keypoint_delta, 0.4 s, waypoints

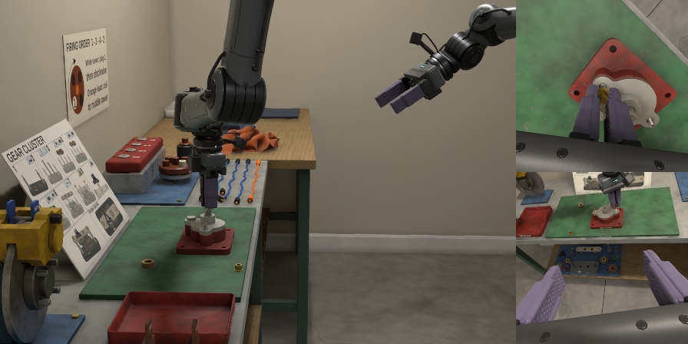R 299 237 1650, -82 55 -15, -17 2 98, 94. L -114 468 1636, 0 100 0, 43 0 -90, 12. Camera 566, 0 23 97, 100 0 0

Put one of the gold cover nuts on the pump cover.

R500500500 L501505499495500511506500489
